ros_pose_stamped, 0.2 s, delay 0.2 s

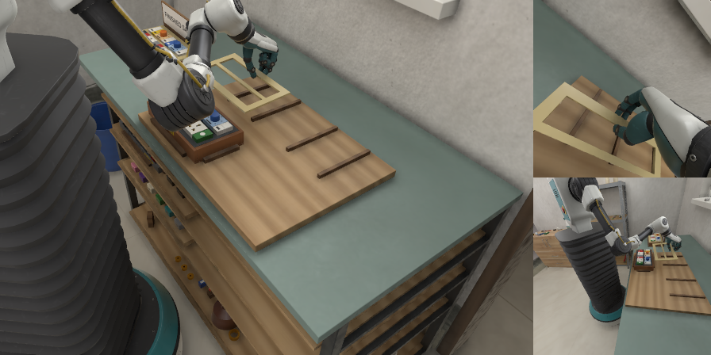R 423 -479 127, 1 -2 -100, 64 -76 2, 13, tips 15 32 124, 24 60 125, 7 60 125, -10 41 58, -21 40 53. Base. Camera -679 -559 743, 74 3 -67, 7 -100 4
pose: {position: {x: 0.4231, y: -0.4786, z: 0.1271}, orientation: {x: 0.939, y: 0.343, z: 0.000, w: 0.010}}
gripper: {position: 0.0132}
thumb: {thumb_x: 0.0151, thumb_y: 0.0320, thumb_z: 0.1240}
index: {index_x: 0.0242, index_y: 0.0599, index_z: 0.1249}
middle: {middle_x: 0.0065, middle_y: 0.0604, middle_z: 0.1245}
ring: {ring_x: -0.0095, ring_y: 0.0407, ring_z: 0.0576}
little: {little_x: -0.0214, little_y: 0.0402, little_z: 0.0528}
base: {forward: 0.0000, left: 0.0000, turn_left: 0.000}

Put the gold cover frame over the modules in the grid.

pose: {position: {x: 0.3610, y: -0.4034, z: 0.1284}, orientation: {x: 0.938, y: 0.346, z: -0.003, w: 0.025}}
gripper: {position: 0.0001}
thumb: {thumb_x: 0.0191, thumb_y: 0.0645, thumb_z: 0.1090}
index: {index_x: 0.0210, index_y: 0.0433, index_z: 0.1181}
middle: {middle_x: 0.0053, middle_y: 0.0445, middle_z: 0.1166}
ring: {ring_x: -0.0105, ring_y: 0.0417, ring_z: 0.0566}
little: {little_x: -0.0214, little_y: 0.0412, little_z: 0.0508}
